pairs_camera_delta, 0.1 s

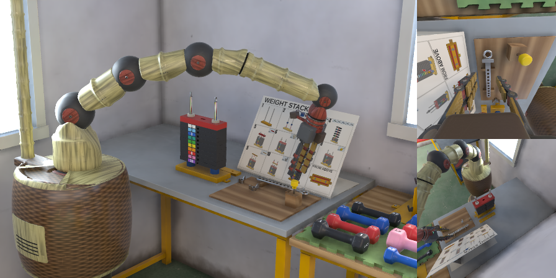R 301 98 2125, -25 84 49, -65 23 -72, 50. Base. Camera 1562, 1 -95 -30

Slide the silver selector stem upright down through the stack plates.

position x=+12 y=+33 z=-10 rotation rx=+0.6 ry=+0.7 rz=+1.0 | base forward=+0 left=+0 turn_left=+0.0
